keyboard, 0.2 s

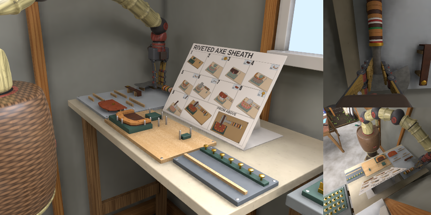R -15 339 1393, -1 100 -1, -83 -1 -56, 22. Base. Camera 371, 0 32 95, 100 0 0

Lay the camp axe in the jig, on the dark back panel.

> a13 r19 s9 x22
